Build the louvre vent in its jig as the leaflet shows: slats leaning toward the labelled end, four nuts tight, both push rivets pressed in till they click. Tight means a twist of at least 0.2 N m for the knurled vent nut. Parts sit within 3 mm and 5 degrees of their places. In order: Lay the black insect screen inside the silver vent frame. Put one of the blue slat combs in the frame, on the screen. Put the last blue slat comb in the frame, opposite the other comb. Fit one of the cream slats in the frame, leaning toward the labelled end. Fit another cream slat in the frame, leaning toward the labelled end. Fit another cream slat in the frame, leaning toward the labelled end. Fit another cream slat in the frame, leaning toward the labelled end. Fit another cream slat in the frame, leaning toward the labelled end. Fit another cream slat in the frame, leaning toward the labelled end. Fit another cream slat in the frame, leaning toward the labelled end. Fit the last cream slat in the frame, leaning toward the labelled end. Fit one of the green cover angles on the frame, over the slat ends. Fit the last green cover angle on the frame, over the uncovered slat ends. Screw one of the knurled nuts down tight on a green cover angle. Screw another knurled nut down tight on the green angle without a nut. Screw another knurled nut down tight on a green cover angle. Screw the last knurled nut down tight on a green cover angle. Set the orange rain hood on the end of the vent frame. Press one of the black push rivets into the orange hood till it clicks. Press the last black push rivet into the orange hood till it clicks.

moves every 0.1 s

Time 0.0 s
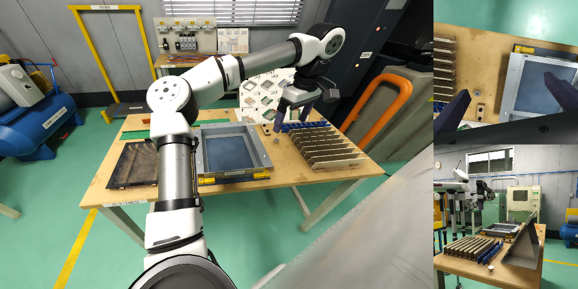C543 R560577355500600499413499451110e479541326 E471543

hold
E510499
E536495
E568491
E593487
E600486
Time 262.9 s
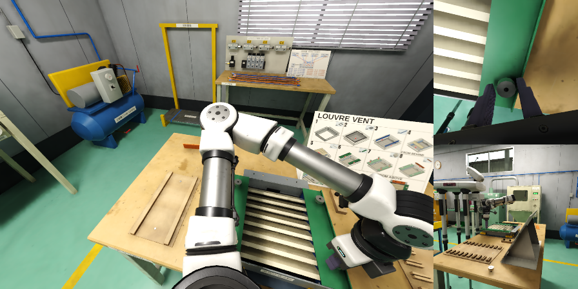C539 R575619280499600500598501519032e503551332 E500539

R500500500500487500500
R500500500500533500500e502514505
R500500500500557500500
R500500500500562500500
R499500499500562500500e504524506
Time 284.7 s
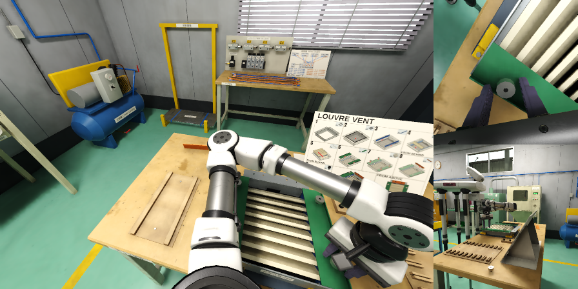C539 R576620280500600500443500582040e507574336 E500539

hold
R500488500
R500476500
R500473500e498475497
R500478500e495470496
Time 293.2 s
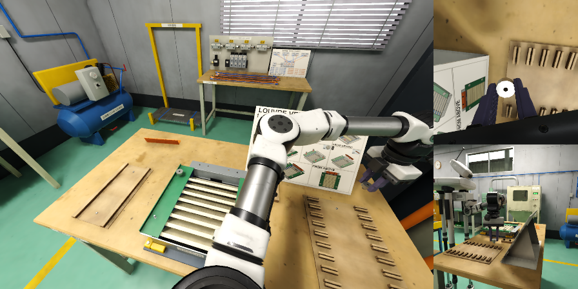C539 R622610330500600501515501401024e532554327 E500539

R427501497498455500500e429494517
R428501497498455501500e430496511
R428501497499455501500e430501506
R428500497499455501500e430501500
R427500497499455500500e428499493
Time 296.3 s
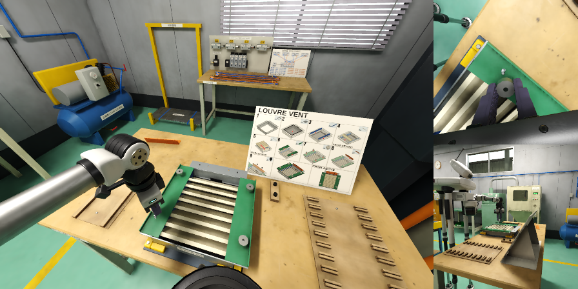C539 R454614311501600500438501578024e418550229 E500539

R494504493
R494507494
R497509497
R499511499
R500510500
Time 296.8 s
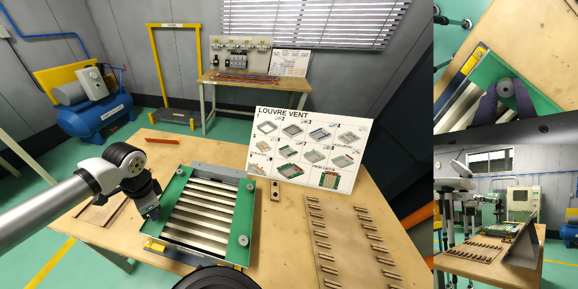C539 R452618309501600500438501578024e418552226 E500539

R501506500
R501502500
hold
hold
R500500500
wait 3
R500501500500523500504
R500502500500547500500
R500502500500560500500
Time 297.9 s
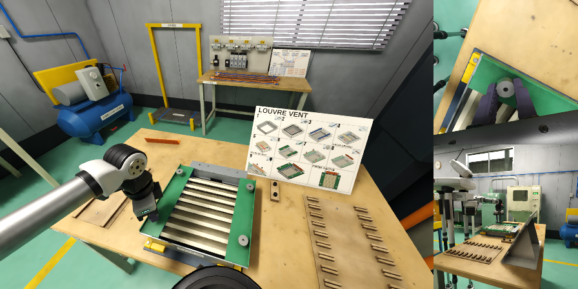C539 R452619309501600500465501594024e417555227 E500539

R500502500500561500500
R500502499500561500500e494525504
R500502499500561500500
R500502499500561500500
R500502499500561500500
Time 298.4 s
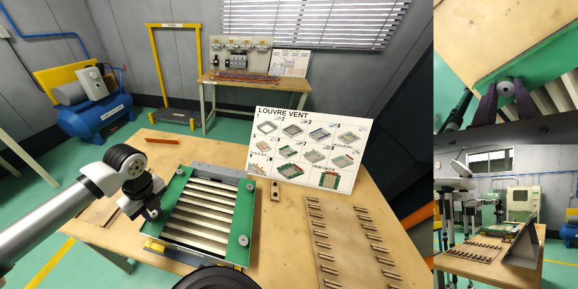C539 R452619309501600500566500575024e414567228 E500539

R500502499500561500500
R500502499500561500500
R500502499500561500500e498513501
R500502499500561500500e500503500
R500502499500561500500
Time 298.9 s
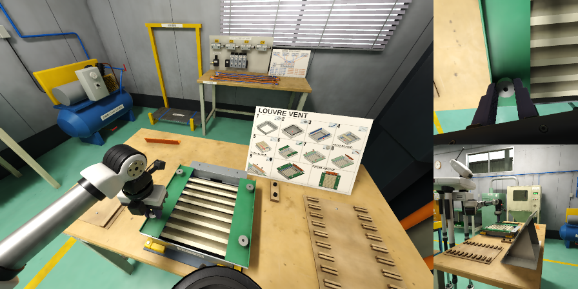C539 R452619309501600500597499477024e413573229 E500539

R499502499499561500500e499506501
R499502499499561500500e500497499
R499502499500561501500
R499502499500561501500e500500499
R499501500499561500500e500496500
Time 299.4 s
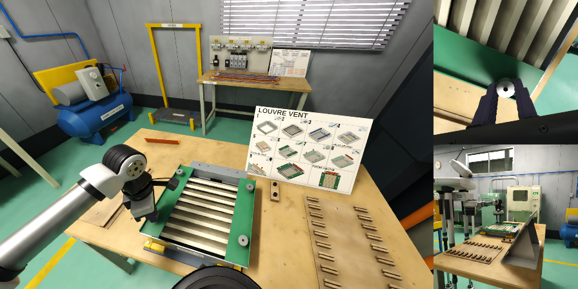C539 R452619309501600500526500403024e412574229 E500539

R499501500499561500500
R499501500500561501500e500502502
R499501500500561501500e500495498
R499501500500561501500
R499501500500561501500e499506501
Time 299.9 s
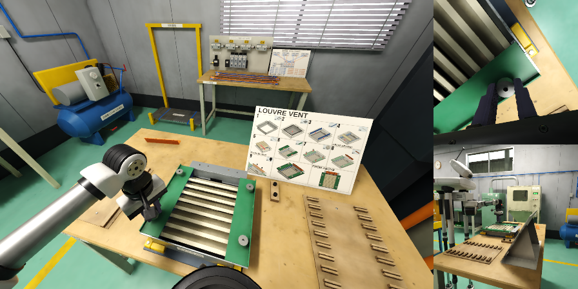C539 R452619309501600500427500432024e412573229 E500539

R500501500500561500500e501496501
R500501500500560501500
R500502500500552501510
R499501500500512500508e500502500
R499501500500468500500
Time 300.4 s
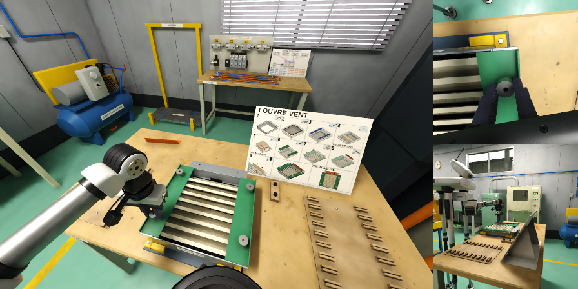C539 R452619309501600500401501512024e412574230 E500539

R499501500500443500500
R500500499500438500500
R500500499500437500500
R500500500500437500500
R500500500500438500500e505477497
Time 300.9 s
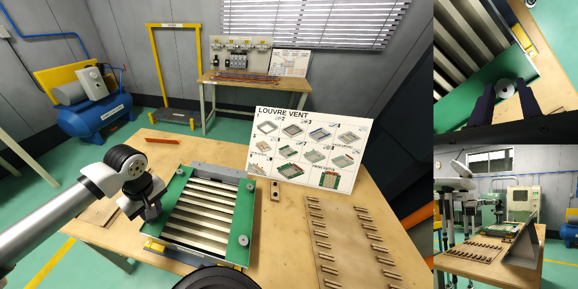C539 R452620309500600499437500422032e414565228 E500539

R500500500500438500500
R500500499500438500500
R500500500500438500500
R500500500500438500500
R501500500501438500500e505487498
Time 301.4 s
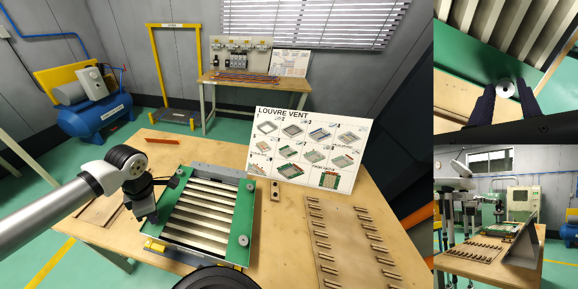C539 R452620309500600499551499414032e417553227 E500539

R501500500501437500500e503493498
R501500500501437500500e500502499
R500500500500438500500e499501499
R500500500500438500500e498504500
R500500500500438500500e500500500
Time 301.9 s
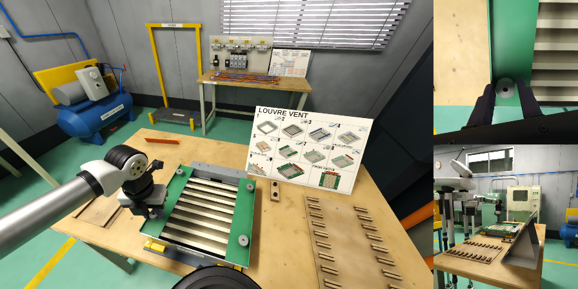C539 R452620309500600499600500509032e418552226 E500539

R500500500500438500500e501497500
R500500500500438500500e500499500
R500500500500438500500e500500500
R501500500500438500500e499503500
R500500501500437500500e501496499
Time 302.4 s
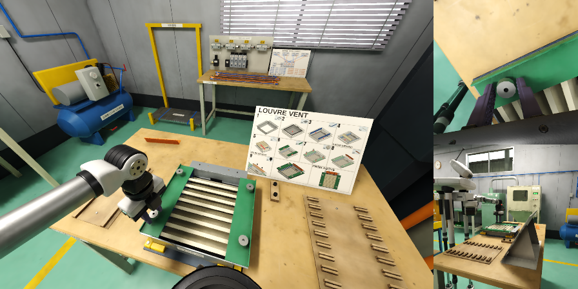C539 R452620309500600499536501593032e418552226 E500539

R500500501500437500500e499501501
R500500500500438500500e501497500
R500500500500438500500
R500500500500446500487e502495500
R500500500500487500500e495514501
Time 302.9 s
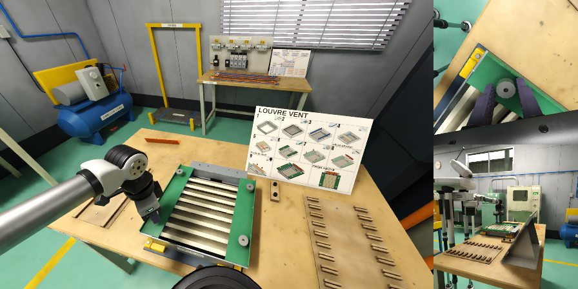C539 R452620309500600499435501576032e419549226 E500539

R500500500500532500500
R500500500500557500500e492525503
R500500500500562500500
R500500500500563500500
R500500499500563500494
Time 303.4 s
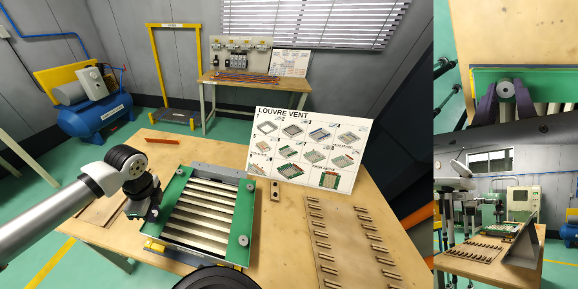C539 R452620309501600499514501599024e415561227 E500539

R500500499500562500500e495523502
R500500499500562500500
R500500499500562500500
R500500499500562500500
R500500499500562500500
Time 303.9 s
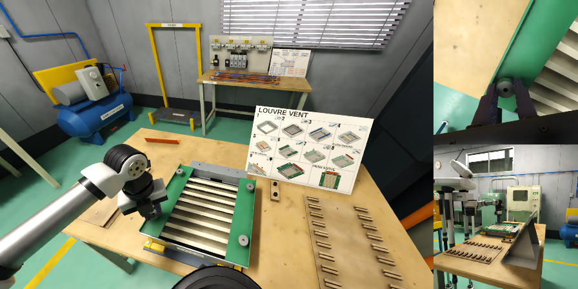C539 R452620309500600499595500531024e413572229 E500539

R500500499500563500500e500502500
R500500499500563500500
R499500499500562500500e500506501
R499500499500562500500e501498499
R499500499500562500500e501496498
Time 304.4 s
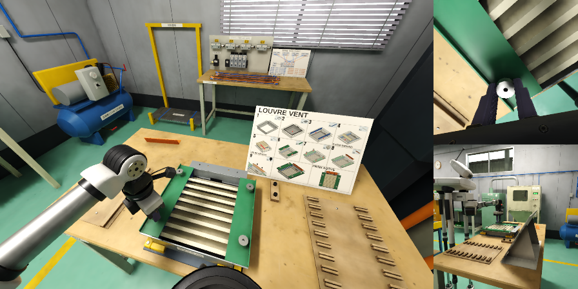C539 R452620309501600500570500428024e413574229 E500539

R500500500500562500500e500502502
R500500500499563500500e500495501
R500500500500563500500
R499500500500562500500e499505500
R499500500500562501500e500497499
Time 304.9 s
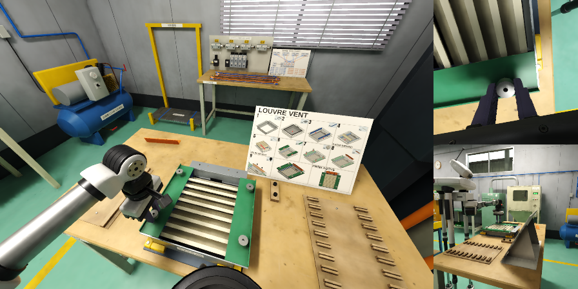C539 R452620309501600500466500406024e412575229 E500539

R500500500500562501500e500496500
R500500500500562501500e500501502
R500500500500563500500e501495500
R500500500500563500500
R500500500500558500510
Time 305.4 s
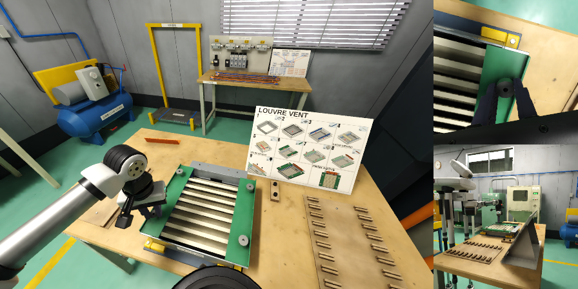C539 R452620309501600500401501489024e412573229 E500539

R500500500500538500508
R500500500500516501500
hold
hold
hold
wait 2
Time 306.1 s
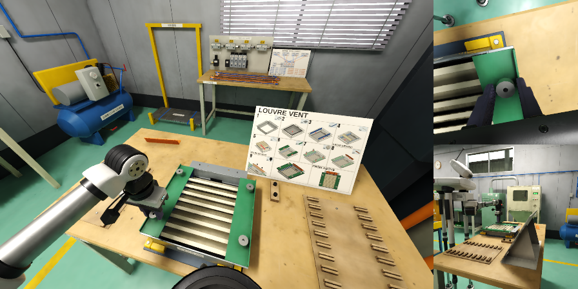C539 R452620309500600499403500523032e412576230 E500539

R499500500500475500500
R499500500500450500500e502482495
R500500499500439500500
R500500499500438500500
R500500500500438499500
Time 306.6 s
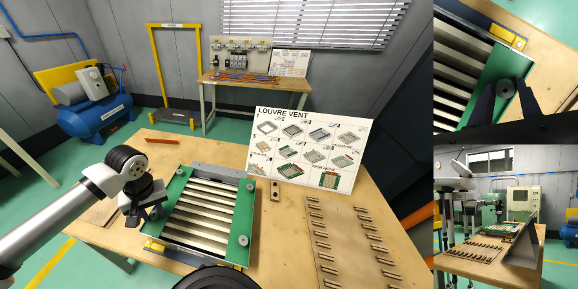C539 R452620309500600499414499448032e413569229 E500539

R500500500500438499500
R500500500500438500500
R500500499500437500500
R500500500500438500500
R500500500500438500500
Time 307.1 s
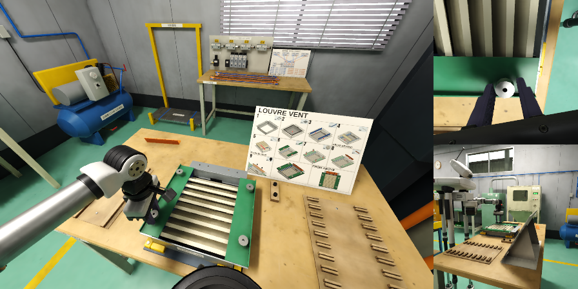C539 R452620309501600499509499400032e416559227 E500539

R500500500500438500500e509473497
R500500499500438500500e506484498
R500499499500438500500e502496499
R501500500500438500500e500499499
R501500500500437500500e500500500
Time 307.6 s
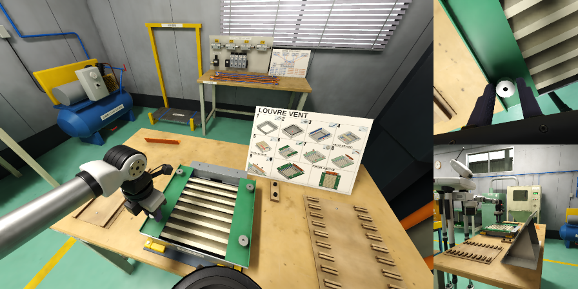C539 R452620309501600499593499464032e418552226 E500539

R501500500500437500500e501498500
R500500500500438500500e499503500
R500500500500438501500e501497500
R500500501500438501500e499502501
R500500500500438500500e501498501
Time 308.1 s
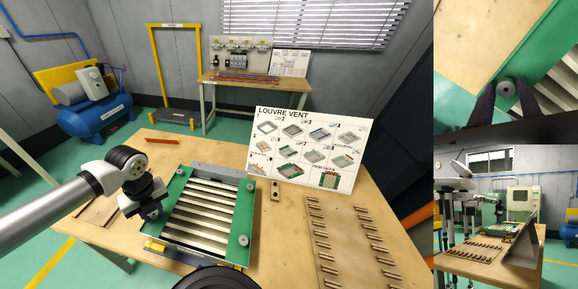C539 R452620309500600499573500568032e418552227 E500539

R500500501500438500500e498503500
R500500500500437500500e501498502
R500500501500437500500e498505501
R500500500500438500500e501498500
R500500500500438500500
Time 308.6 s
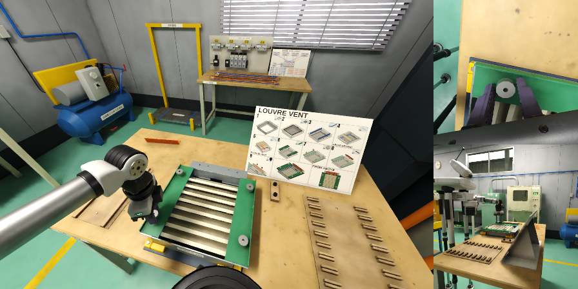C539 R452620309501600499471501596032e418552227 E500539

R500500500500446500487e505487500
R500500500500487500500e497507500
R500500500500533500500
R500500500500557500500
R500500500500562500500
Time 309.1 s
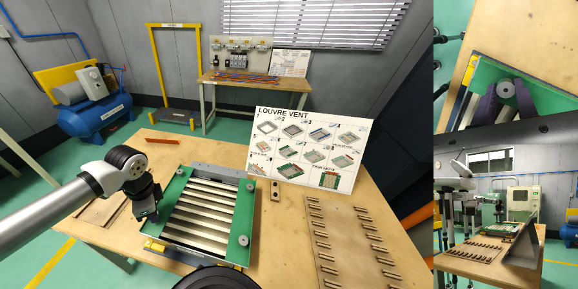C539 R452620309501600499471501596026e417555227 E500539

R500500500500562500500
R500500499500562500500e494524503
R500500499500562500493
R500500499500562500504
R500500499500562500500
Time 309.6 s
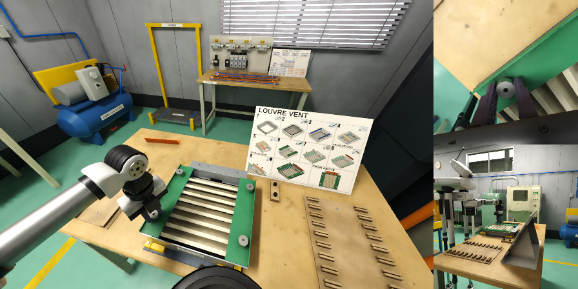C539 R452620309500600499573500568025e414566228 E500539

R500500499500563500500
R500500499500563500500e497521503
R500500499500562500500
R500500499499562500500e499503500
R499500499499562500500e500497499
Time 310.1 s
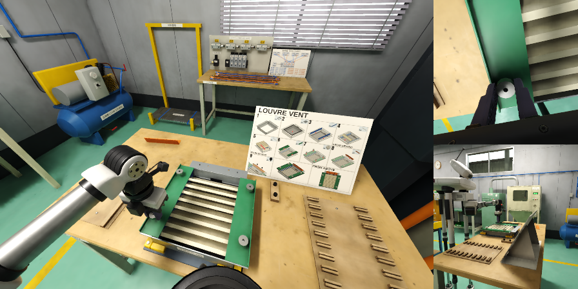C539 R452620309500600500593500464025e413574229 E500539

R499500499499562500500
R499500499500562500500e501497498
R499500499500563500500
R500500500499563500500e499502502
R500500500499562500500e500496501
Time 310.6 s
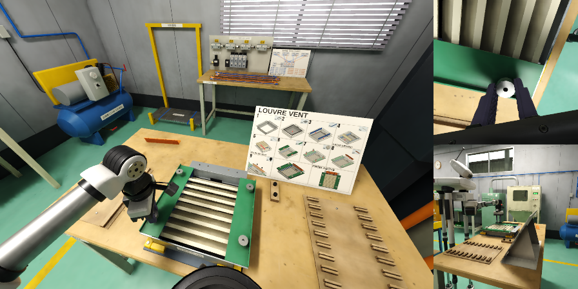C539 R452620309500600500509500400025e412575229 E500539

R500500500500562500500e501494500
R500500500500562500500
R500500500500562500500e500499500
R500500500500562500500e500497499
R500500500500563501500
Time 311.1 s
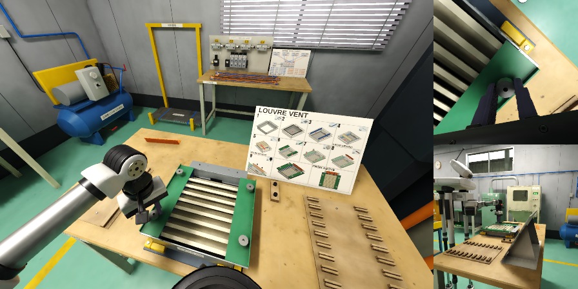C539 R452620309501600499415500448025e412573229 E500539

R500500500500563500500
R500500500500554500510
R500500500500513500508
R499500500500468500500
R499500500500443500500
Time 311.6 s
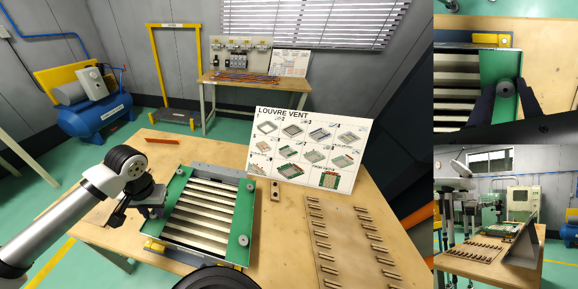C539 R452620309501600499400501490033e412577230 E500539

R500500499500438500500
R500500499500437500500
R500500500500437500500
R500500500500438500500
R500500500500438500500
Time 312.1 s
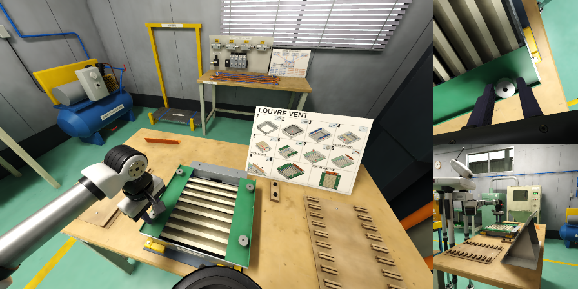C539 R452620309500600499465499406033e413568228 E500539

R500500499500438500500e505478495
R500500500500438500500
R501500500500438500500
R500500500500438500500
R500500499501438500500
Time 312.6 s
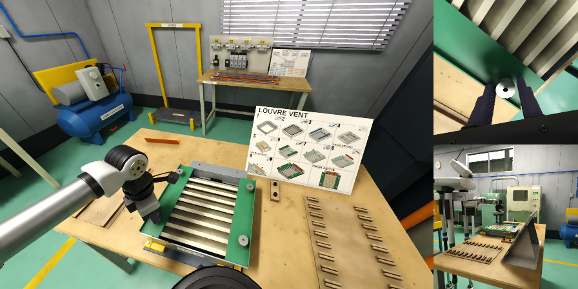C539 R452620309500600499568499427033e416556227 E500539

R501500500501437500500e505487498
R501500500500437500500e502494500
R500500500500438500500e501496500
R500500500500438500500e500500500
R500500500500438500500e500500500
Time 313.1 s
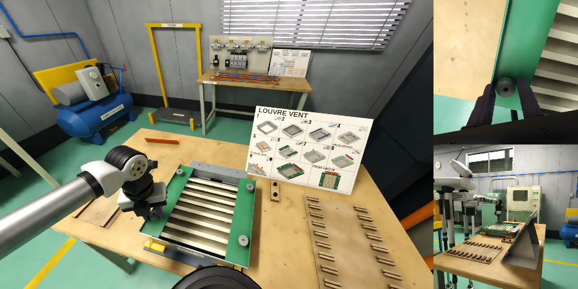C539 R452620309500600499595500530033e418552226 E500539

R500500501500438500500e498504500
R500500500500438500500
R501500500500438500500e499501500
R500500500500437500500e501499501
R500500501500437500500e498506501
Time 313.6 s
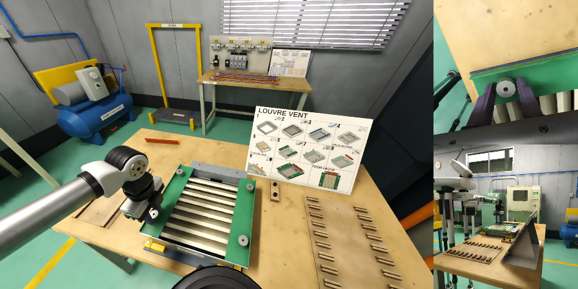C539 R452620309501600499516500599033e418552227 E500539

R499500500500438500500e502497501
R500500501500438500500
R500500500500442500487e506485501
R500500500500462500500e501497500
R500500500500484500500
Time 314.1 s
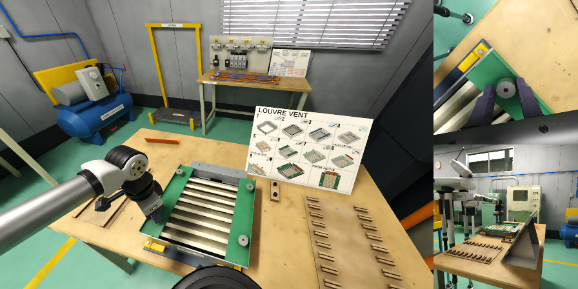C539 R452620309501600500426501568033e419548226 E500539

hold
hold
hold
R500499500500500500493
R500499500500500500504
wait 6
R500498500500525500500
R500499500500550500500
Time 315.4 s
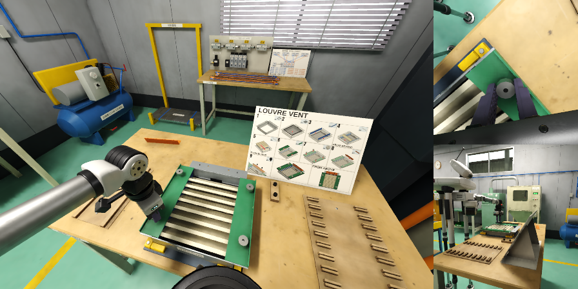C539 R452620309500600499433501574025e419550227 E500539

R500499500500561500500e491526501
R500499500500562500500
R500499500500562500500
R500499499500562500504
R500499499500562500500
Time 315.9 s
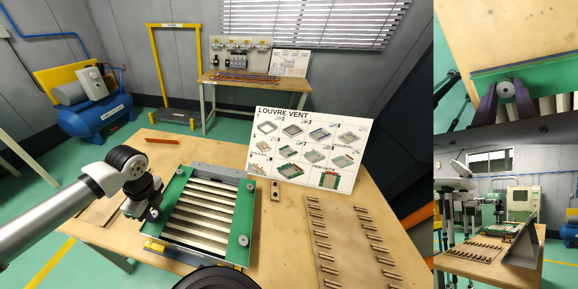C539 R452620309500600499525501597024e415561227 E500539

R500499499500563500500e495523502
R500499499500563500500
R500499499500562500500
R500499499500562500500
R500499499500562500500
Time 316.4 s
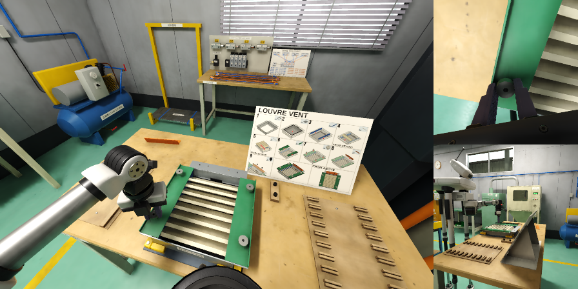C539 R452620309500600500600500509024e413572229 E500539

R500499499500562500500e500503500
R500499499499562500500e500498501
R499499499499563500500
R499499499500563500500e501496498
R499499499500562500500
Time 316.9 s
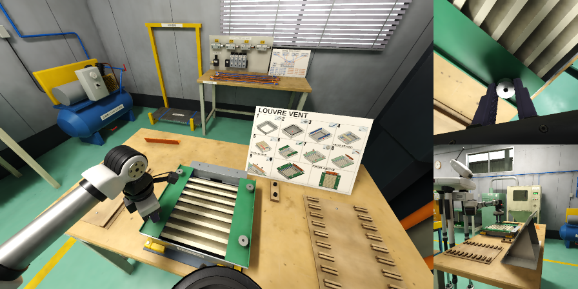C539 R452620309501600500552500414024e413574229 E500539

R499499499500562500500
R499499500499562500500e500495501
R499499500500562501500
R499499500500562501500
R499499500500563500500e501496501
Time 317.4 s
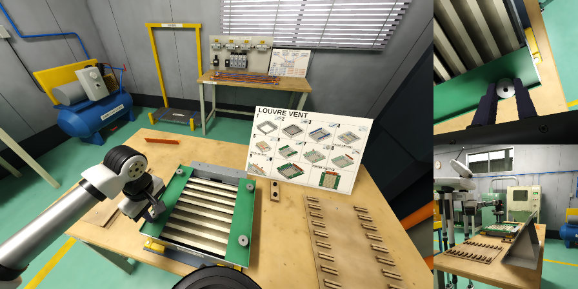C539 R452620309501600500446500416024e412576229 E500539

R499499500500563500500e501492499
R500499500500562501500
R500499500500562501500
R500499500500554500510
R499499500500513500508
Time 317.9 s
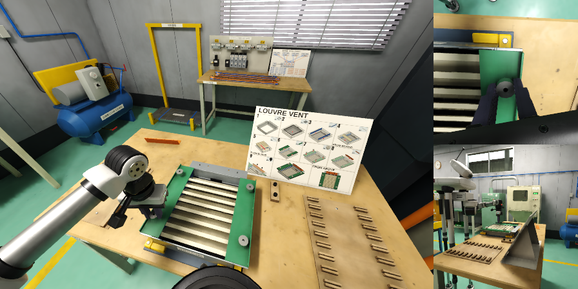C539 R452620309500600499400500499024e412578231 E500539

R499499500500468500500
R499499500500443500500
R499500499500437500500
R500501499500437500500
R500500500500437500500
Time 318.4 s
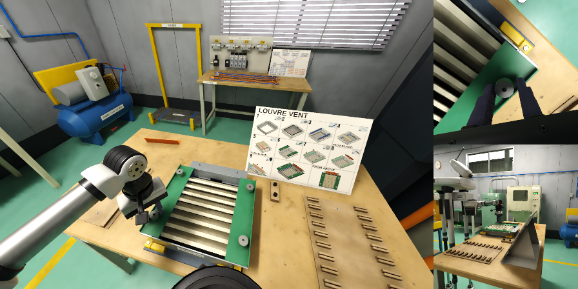C539 R452621309501600499429500430032e413572229 E500539

R500499500500438500500
R500500500500438500500e505476496
R501500499500438500500
R501500499500438500500
R501500500500438500500
